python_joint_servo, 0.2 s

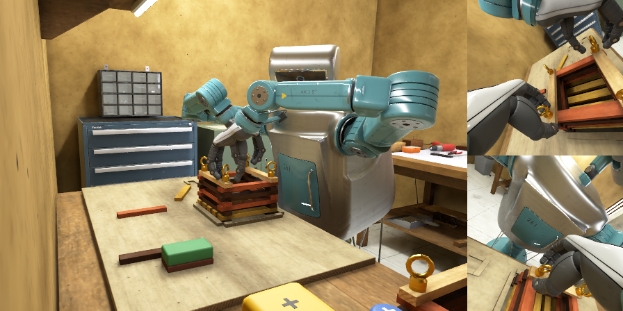R joints 118 12 -81 94 138 -92 -77, 374 9 144, -1 0 -100, -96 27 1, 33, tips 15 23 124, 21 71 126, 4 71 126. L joints 142 55 -110 118 111 -52 -1, 502 152 141, 0 1 -100, -50 86 0, 34, tips 15 -23 124, 22 -71 125, 4 -72 125. Torso joints 134. Base. Camera 877 891 338, -46 -87 -18, -89 46 1
right.servo_j([2.055, 0.207, -1.422, 1.647, 2.403, -1.603, -1.338])
right.gripper.move(0.033)
right.move_thumb(0.015, 0.023, 0.124)
right.move_index(0.021, 0.071, 0.126)
right.move_middle(0.004, 0.071, 0.126)
left.servo_j([2.473, 0.964, -1.916, 2.052, 1.938, -0.914, -0.021])
left.gripper.move(0.034)
left.move_thumb(0.015, -0.023, 0.124)
left.move_index(0.022, -0.071, 0.125)
left.move_middle(0.004, -0.072, 0.125)
torso.move(0.134)
base.move(0.000, 0.000, 0.000)

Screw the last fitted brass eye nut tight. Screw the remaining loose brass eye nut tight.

right.servo_j([2.058, 0.077, -1.420, 1.541, 2.401, -1.814, -1.609])
right.gripper.move(0.026)
right.move_thumb(0.015, 0.027, 0.125)
right.move_index(0.021, 0.066, 0.126)
right.move_middle(0.005, 0.066, 0.126)
left.servo_j([2.599, 0.926, -2.016, 2.177, 1.649, -0.905, 0.600])
left.gripper.move(0.027)
left.move_thumb(0.015, -0.028, 0.124)
left.move_index(0.021, -0.067, 0.125)
left.move_middle(0.004, -0.066, 0.125)
torso.move(0.133)
